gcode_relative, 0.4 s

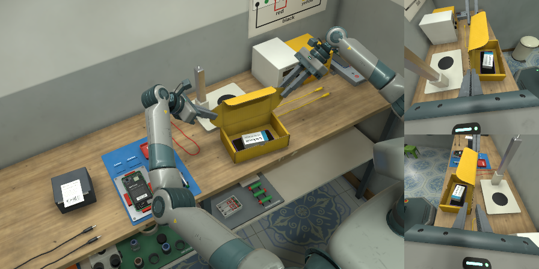R 699 -293 153, 15 73 -67, 98 -22 -2, 25. L 754 -17 148, -6 -74 -67, -100 8 0, 2. Base. Camera -54 480 1081, 59 -33 -74, -54 -84 -6

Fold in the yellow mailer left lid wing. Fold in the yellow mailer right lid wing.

T1 G91 G1 X-0.1 Y0.2 Z-0.3 A0.0 B0.0 C0.0 S0.0
T2 G91 G1 X0.0 Y0.0 Z0.0 A0.0 B0.0 C0.0 S0.4
